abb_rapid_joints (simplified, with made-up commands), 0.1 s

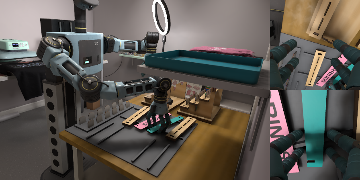R joints 58 10 -54 64 48 -98 64, 558 -82 25, 0 0 -100, 91 -41 0, 40, tips 18 -28 131, 19 28 131, -19 28 131, -19 -29 132. L joints 78 59 -64 123 -87 106 71, 395 214 199, 0 0 -100, 99 15 0, 60, tips 19 38 131, 19 -38 131, -19 -38 131, -19 38 131. Torso joints 627. Base. Camera 772 -860 470, -38 87 -31, 91 41 5
T_ROB_R: MoveAbsJ [57.5,10.3,-53.9,63.8,48.4,-98.0,63.8], v10, fine, tool0;
T_ROB_R: g_MoveTo 39.6;
T_ROB_R: Set_thumb [18.5,-27.9,131.2];
T_ROB_R: Set_index [18.6,27.9,130.9];
T_ROB_R: Set_middle [-18.6,27.9,130.8];
T_ROB_R: Set_ring [-18.6,-29.4,132.0];
T_ROB_L: MoveAbsJ [78.2,59.1,-64.3,122.5,-87.0,106.2,70.9], v10, fine, tool0;
T_ROB_L: g_MoveTo 59.9;
T_ROB_L: Set_thumb [19.1,37.9,130.5];
T_ROB_L: Set_index [18.6,-38.2,131.1];
T_ROB_L: Set_middle [-18.6,-38.0,131.0];
T_ROB_L: Set_ring [-18.6,37.8,130.9];
Set_torso [627.3];
Set_base [0.0,0.0,0.0];

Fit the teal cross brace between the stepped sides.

T_ROB_R: MoveAbsJ [57.5,10.3,-53.9,63.7,48.4,-98.0,63.9], v10, fine, tool0;
T_ROB_R: g_MoveTo 38.5;
T_ROB_R: Set_thumb [18.5,-25.5,131.2];
T_ROB_R: Set_index [18.6,26.4,130.9];
T_ROB_R: Set_middle [-18.6,25.5,130.8];
T_ROB_R: Set_ring [-18.6,-25.9,131.0];
T_ROB_L: g_MoveTo 54.3;
T_ROB_L: Set_thumb [18.6,32.0,131.0];
T_ROB_L: Set_index [18.6,-32.0,131.1];
T_ROB_L: Set_middle [-18.6,-31.9,131.0];
T_ROB_L: Set_ring [-18.6,32.0,130.9];
Set_base [0.1,0.0,0.0];
